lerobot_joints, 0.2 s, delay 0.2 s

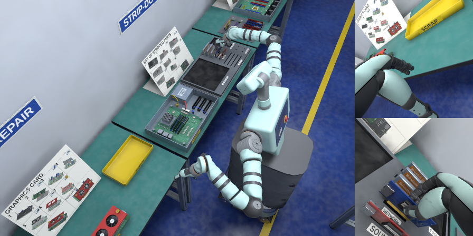R joints 86 100 -82 78 121 -50 11, 577 -554 85, 0 0 -100, 100 -4 0, 5, tips 12 30 105, 17 48 106, 3 48 106. L joints -43 68 72 138 100 -96 78, 319 488 113, 0 0 -100, -87 -50 0, 81, tips 13 10 103, 18 -89 104, 3 -90 105. Torso joints 143. Base. Camera -15 1029 1511, 32 -50 -80, -88 -47 -6
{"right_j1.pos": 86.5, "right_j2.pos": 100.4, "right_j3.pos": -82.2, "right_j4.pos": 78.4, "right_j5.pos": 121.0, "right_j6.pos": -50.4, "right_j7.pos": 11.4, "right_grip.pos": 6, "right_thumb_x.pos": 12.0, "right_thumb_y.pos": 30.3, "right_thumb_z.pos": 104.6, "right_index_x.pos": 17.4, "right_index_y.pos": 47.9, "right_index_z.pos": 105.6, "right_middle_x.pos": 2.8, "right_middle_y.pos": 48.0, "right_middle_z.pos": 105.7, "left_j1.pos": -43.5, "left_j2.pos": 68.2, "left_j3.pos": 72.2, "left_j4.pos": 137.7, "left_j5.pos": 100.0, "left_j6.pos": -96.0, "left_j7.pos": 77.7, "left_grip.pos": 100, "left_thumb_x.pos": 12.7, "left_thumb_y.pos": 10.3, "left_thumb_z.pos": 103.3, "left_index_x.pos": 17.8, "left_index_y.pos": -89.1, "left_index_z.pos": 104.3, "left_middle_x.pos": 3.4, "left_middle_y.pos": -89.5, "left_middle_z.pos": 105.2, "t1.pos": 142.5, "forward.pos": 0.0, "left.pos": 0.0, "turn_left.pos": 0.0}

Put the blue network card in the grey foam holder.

{"right_j1.pos": 85.9, "right_j2.pos": 100.3, "right_j3.pos": -82.1, "right_j4.pos": 78.0, "right_j5.pos": 122.1, "right_j6.pos": -49.6, "right_j7.pos": 10.3, "right_grip.pos": 0, "right_thumb_x.pos": 12.4, "right_thumb_y.pos": 45.5, "right_thumb_z.pos": 99.3, "right_index_x.pos": 16.9, "right_index_y.pos": 38.7, "right_index_z.pos": 102.2, "right_middle_x.pos": 3.3, "right_middle_y.pos": 41.9, "right_middle_z.pos": 102.8, "left_j1.pos": -43.5, "left_j2.pos": 68.2, "left_j3.pos": 72.2, "left_j4.pos": 137.7, "left_j5.pos": 100.0, "left_j6.pos": -96.0, "left_j7.pos": 77.7, "left_grip.pos": 100, "left_thumb_x.pos": 12.7, "left_thumb_y.pos": 10.3, "left_thumb_z.pos": 103.3, "left_index_x.pos": 17.8, "left_index_y.pos": -89.1, "left_index_z.pos": 104.3, "left_middle_x.pos": 3.4, "left_middle_y.pos": -89.5, "left_middle_z.pos": 105.2, "t1.pos": 142.6, "forward.pos": 0.1, "left.pos": -0.2, "turn_left.pos": 0.0}
